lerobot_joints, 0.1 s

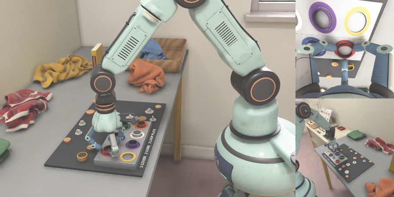R joints 3 24 109 0 39 -45, 451 -23 37, 0 0 -100, 75 67 0, 47, tips 0 -32 132, 27 16 132, -27 16 132. Torso joints 279. Base. Camera 484 840 633, -17 -88 -44, -98 20 -3
{"j1.pos": 2.8, "j2.pos": 23.9, "j3.pos": 109.3, "j4.pos": 0.5, "j5.pos": 39.1, "j6.pos": -44.9, "grip.pos": 33, "thumb_x.pos": 0.0, "thumb_y.pos": -31.5, "thumb_z.pos": 132.4, "index_x.pos": 26.9, "index_y.pos": 15.6, "index_z.pos": 132.3, "middle_x.pos": -27.1, "middle_y.pos": 15.6, "middle_z.pos": 132.3, "t1.pos": 278.5, "forward.pos": 0.0, "left.pos": 0.0, "turn_left.pos": 0.0}

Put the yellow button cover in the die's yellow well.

{"j1.pos": 2.8, "j2.pos": 23.8, "j3.pos": 107.0, "j4.pos": 0.5, "j5.pos": 41.5, "j6.pos": -44.9, "grip.pos": 33, "thumb_x.pos": 0.0, "thumb_y.pos": -31.0, "thumb_z.pos": 132.4, "index_x.pos": 27.1, "index_y.pos": 15.6, "index_z.pos": 132.3, "middle_x.pos": -26.7, "middle_y.pos": 15.9, "middle_z.pos": 132.2, "t1.pos": 278.5, "forward.pos": -0.1, "left.pos": 0.1, "turn_left.pos": 0.0}
